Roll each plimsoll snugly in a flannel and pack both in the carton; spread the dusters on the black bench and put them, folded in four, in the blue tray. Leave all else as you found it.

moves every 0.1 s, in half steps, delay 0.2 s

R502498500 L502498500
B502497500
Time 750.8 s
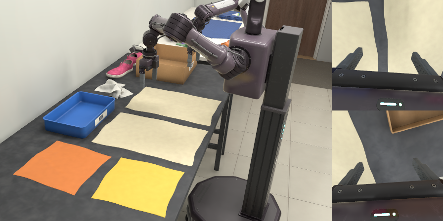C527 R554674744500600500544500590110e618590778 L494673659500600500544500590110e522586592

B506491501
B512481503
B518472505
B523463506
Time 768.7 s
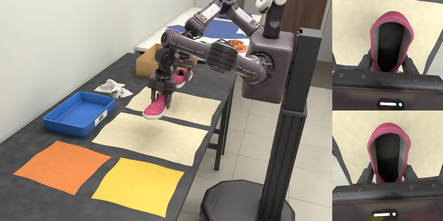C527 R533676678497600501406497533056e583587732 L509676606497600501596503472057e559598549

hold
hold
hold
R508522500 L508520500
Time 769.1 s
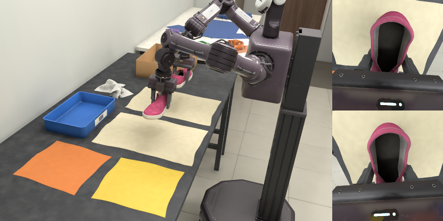C527 R533676677497600501406497533056e583586732 L509676605497600501596503472057e559598549

R513546495 L516546499500498502500
R515566491500498502500 L520566496500496502500
R515574491 L520574496500494502500
R513572495500498502500 L518572497500494502500
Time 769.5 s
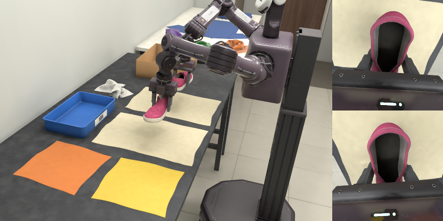C527 R534681677497600501406497533056e582589732 L511681605496600501596504472057e559601548

R512564498500498502500e482528489 L516564499500496502500
R510556498 L512554500e490526500
R506548501500500502500 L508548498500498500500e488530500
R504542501 L504542499e488532500
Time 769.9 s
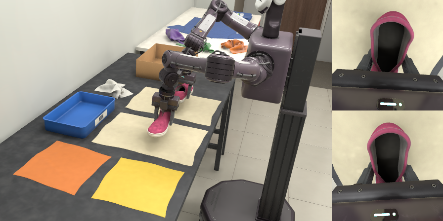C527 R536697676496600501405496531056e577597732 L514697604495600502597505476057e558607545

R502536502 L504534499e490526502
R502524502 L504524501e492520502
R504514501500500500524 L502514502500500502523
hold
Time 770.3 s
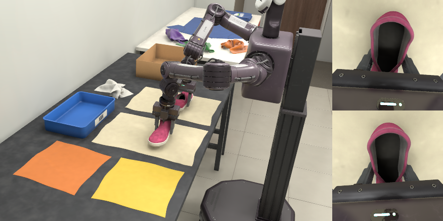C527 R537707675495600501405495531056e575602731 L515707604496600502597505477057e556614545

R502500502
hold
hold
hold
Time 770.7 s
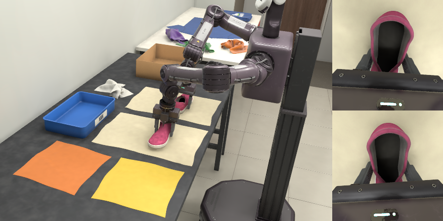C527 R537709675495600501405495531064e574603730 L515709604495600502597505477059e556616545

hold
hold
R502470500 L504470501
R502440500 L504442501
R504422501 L504422501
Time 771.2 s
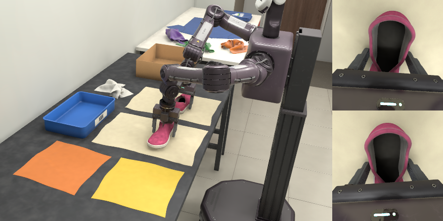C527 R537709676495600501405495531080e574603730 L515709604495600502597505477080e556616545

R506420501500500500497 L504418501498500500497
R507440503 L505438503
R509468506 L509468506500502498500
R523488516500500498492 L524486520499504496500
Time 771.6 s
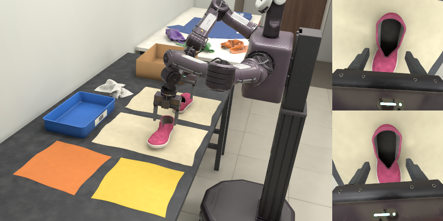C527 R537692675495600501405495531080e578595732 L515692604494600501597506477080e559613543

R540494527499500496484e520492529 L544494536499504496484
R558496538499498496500e528492541 L563496553499504496500e484478521
R572498545499498496492e535494552 L573496561497506496490e480460532
R575498549 L578496564497506496500e475458539
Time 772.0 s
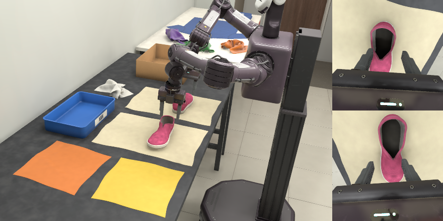C527 R543690679497600501405497531061e582593737 L522690610497600501597503474061e558611544

R574500547499500496494 L580500564499504496494e471470542
R569502540 L574502557e473474542
R564506535500500498495 L569506552502502498495
R563520533500500498500 L567518550
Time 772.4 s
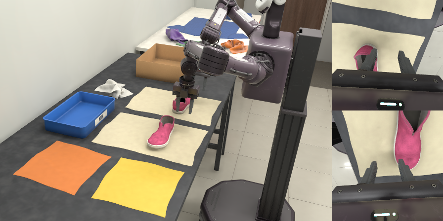C527 R559690690499600500405499530047e590591749 L538690623499600500596501471047e553603553

R563532533500500498494 L567532550500502498494
R561542531 L564542547
R558548526500500500496 L561548539500500500496
R552546514 L552546527
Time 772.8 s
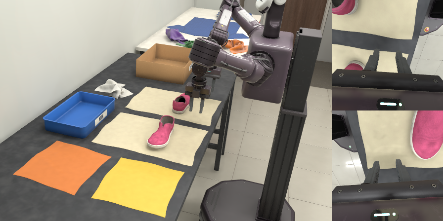C527 R573695697500600500405500530036e597594758 L553695634500600499595500470036e545600564

R544540506 L543540512
R535534499e490516500 L535534501502500500500e485514529
R527530495 L530530496
R522522496 L519522494
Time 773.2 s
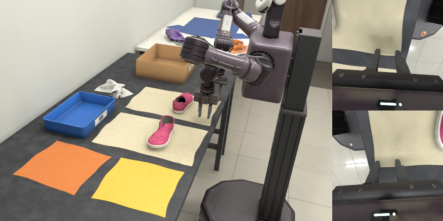C527 R582704700500600500405500530032e599600763 L562704639500600499595500470032e538603578

R512514498 L511514496
R506506497 L506506499
hold
R502498500
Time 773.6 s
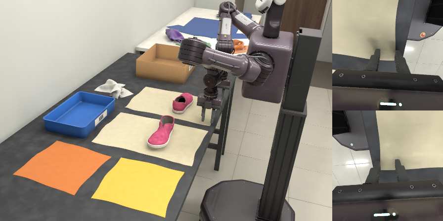C527 R587710699500600500405500530032e596603762 L567709638500600500595500470032e536606581

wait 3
R500500498 L502500498
hold
hold
L500500500
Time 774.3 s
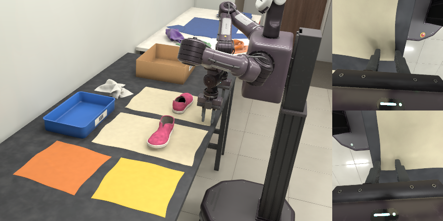C527 R587710699500600500405500530032e596603762 L567710638500600500595500470032e536606581

hold
hold
R500500500 L502502500
R498504500 L500504500
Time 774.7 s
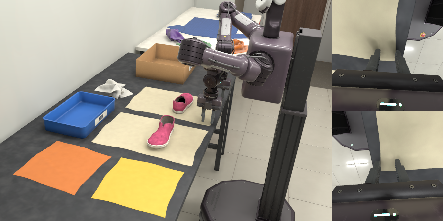C527 R586710699500600500405500530032e596603762 L567710638500600500595500470032e536606581

R498506500 L498506500
R498508500 L498508498
R500508500 L498508498
R500504500
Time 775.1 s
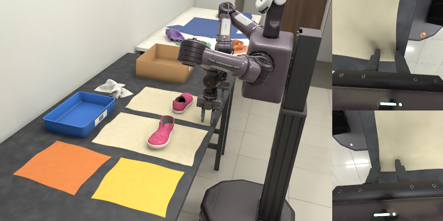C527 R586711699500600500405500530032e595604762 L566711638500600500595500470032e536607581

hold
L500506500
hold
hold
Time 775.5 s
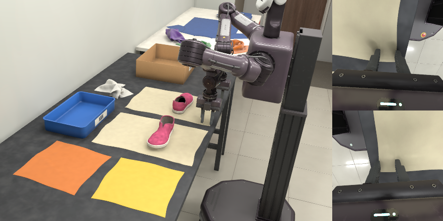C527 R586711699500600500405500530032e595604762 L566711638500600500595500470032e536607581

R500504500500500500490 L500504500500500500490
R500502500500500500490 L500502500500500500490
R498502500500500500490 L498502500500500500490
R496502501 L496502501
R494502501500500500490 L492502502
R492502502500500500490 L492502502500500500490
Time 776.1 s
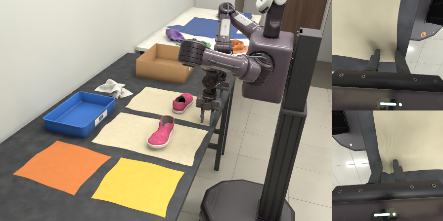C527 R585711699500600500405500530023e595604762 L565711638500600500595500470029e536607581

R494502503500500500493 L492502502500500502490
R493502503500500500494 L492502502500500502493
R494502503 L492502502500500500493
R496502503 L496502501
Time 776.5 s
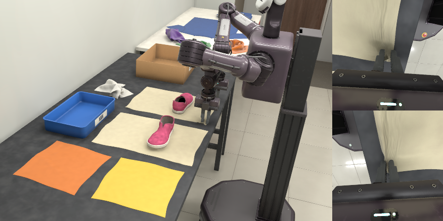C527 R583711699500600500405500530005e595604762 L564711639500600500595500470013e536607581

R498502502 L498502500
hold
hold
hold
R496488503 L498490500
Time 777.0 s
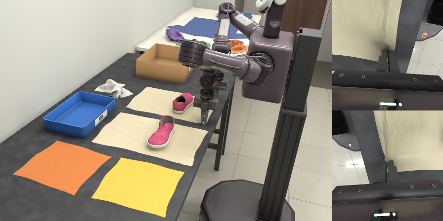C527 R582711700500600499405500530004e596604762 L563711639500600500595500470003e536607580

R493474503 L494474501
R491460504500500498495 L491460504500500498495
R486454503499500496500e521470502 L487452505499500496500e516470487
R480452504499500494500 L483452507497500494500
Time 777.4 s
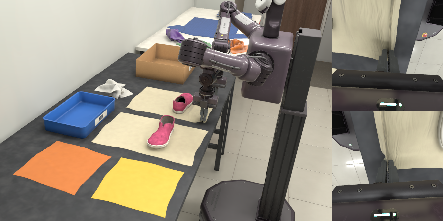C527 R581708700501600499405501530004e597603762 L561708640501600500595499470003e537606579

R477456507498500492500 L477454508497500493500
R473460509498500488500 L471458510496500489500
R469462508495500487500 L468460512495500487500
R465464509495500487500 L466464513495500487500
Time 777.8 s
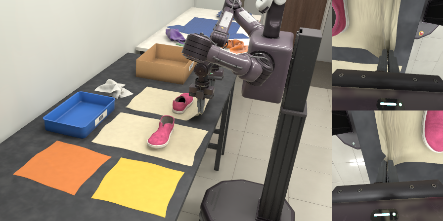C527 R577699701505600498405505530003e601597763 L558698641505600498595495470002e540600576

R463470511495500485500 L466470513495500485500
R461478511495500483500 L464476513495500483500
R460486512495500483500 L460482514495500483500e499480535
R456490513495500483500 L458486512495500483500e501472547
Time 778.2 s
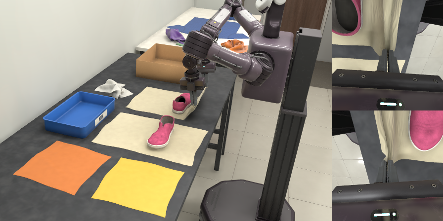C527 R568690704517598494406518529003e601595762 L549690644518598494594482470002e540598577

R456492513495500483500 L458486514495500483500e496482552
R458496512495500483500 L460492514495500483500e490496555
R458504512494500481500e454502450 L463500511495500483500e489502559
R460514512496500480500e449500438 L467506510494500481500e494500566
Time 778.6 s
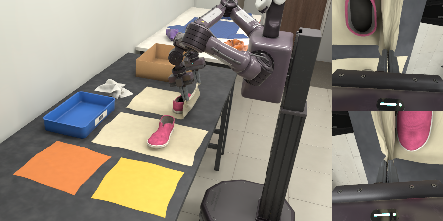C527 R558688707531595490410532528003e595595756 L539687648531595490590467471002e540593586

R460522512497500482500e446504431 L471510508494500481500e498498574
R463526511495500483500e446516431 L473510507493500483500e498504574
R467528510495500485500 L477512507495500487500e495514570
R469534508495500487500 L481518506496500489500
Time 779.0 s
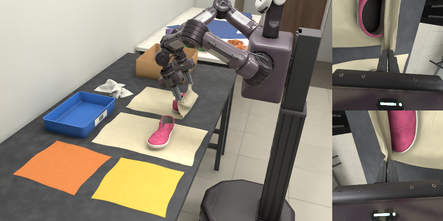C527 R548692710545588486416547527003e584595744 L531688650545588486584453473002e539593599

R473536507496500489500 L485522505496500489500
R481530506498500492500 L491520504496500491500
R489522504499500496500 L494514503499500494500
R498510500 L500506500
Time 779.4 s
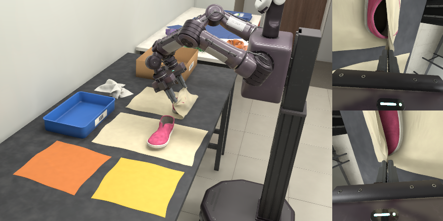C527 R542698711553583483421555525003e574602731 L527692651552584483580445475002e538596612

R502502500
hold
hold
hold
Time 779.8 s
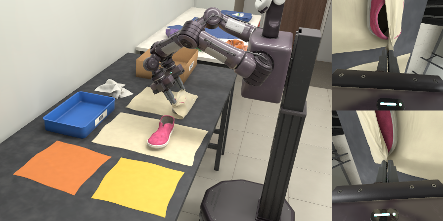C527 R540701712554582483422557525003e572605727 L526694652554582483578443475002e538598615

hold
R506500501 L504500497
L506500497
hold
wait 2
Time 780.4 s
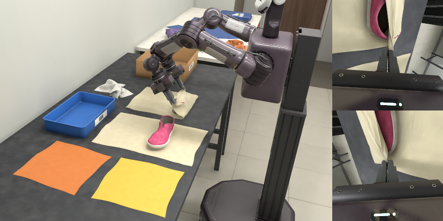C527 R540702712554582483422557525003e572605727 L526694652554582483578443475002e538598615

R502500500500500500523 L502502500500500500524
R500500500500500500525 L498502500500500500525
R496498503500500502500 L494500501500500502500
R491496506503500504527 L490496502501500504528
R483492507503500506500 L483494505502500508500
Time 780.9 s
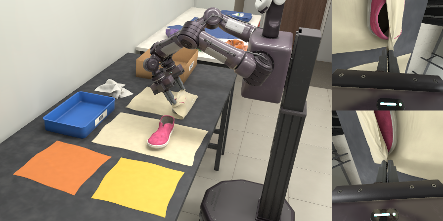C527 R540702712554582482422557525003e572606727 L526694652555582483578443475002e538599615

R479490508502500508520 L475494509502500510519
R476488511502500512500 L469494510502500510500
R472488512505500513500 L465496511504500511500
R466488515505500517500 L462498513505500517500
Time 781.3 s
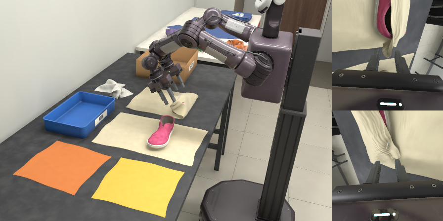C527 R536701713552584484420554526032e572605725 L522694653551584484580446475032e538598616

R462488515507500523500 L456498513507500525500
R460488516509500527500 L448496514509500527500
R456486517509500527500 L445496519509500527500
R451484520507500527500 L441498520507500527500
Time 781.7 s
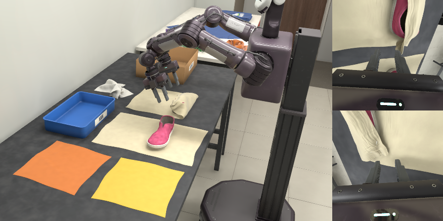C527 R527698717539591487413541528032e573603728 L512693656539591487587459473032e538598616

R451486520507500527500 L439498520507500527500
R462488515506500521500 L448498516506500521500e494516501
R476490511505500513500e499508504 L465498509505500515500
R487494507503500507500 L484500503
